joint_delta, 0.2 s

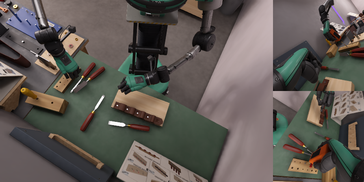R joints 38 97 -48 117 94 -58 -30, 362 -394 992, -14 -30 -94, 63 71 -32, 36, tips 13 20 124, 21 71 125, 4 71 125, -13 69 122, -28 67 109. L joints 26 17 -45 98 74 -34 -46, 440 -141 969, 21 -61 -76, -24 73 -64, 0, tips 21 -44 81, 18 -48 124, 6 -44 74, -10 -40 66, -22 -39 60. Torso joints 341. Base. Camera 718 -75 1732, -33 2 -94, -6 100 4

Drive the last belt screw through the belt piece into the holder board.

R498501497498501505496485t503540485i499476492m500487496r501493498l500500500 L501499500499500500500500t500500500i499500500r500500500l500500500 B500500500
